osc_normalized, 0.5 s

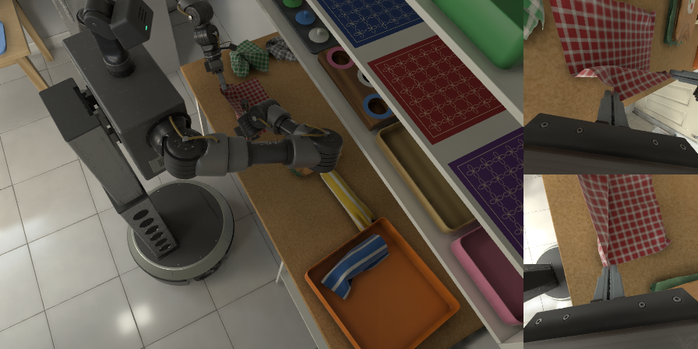R 380 -94 917, 22 37 -90, 97 -17 17, 2. L 415 140 917, -5 -59 -81, -39 -73 56, 2. Base. Camera -63 -752 2175, 27 35 -90, 82 -57 2

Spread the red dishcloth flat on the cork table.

[-0.283, 0.047, -0.201, -0.021, 0.228, 0.042, 1.00, -0.296, 0.039, -0.198, 0.148, 0.079, -0.011, 1.00, 0.000, 0.000, 0.000]
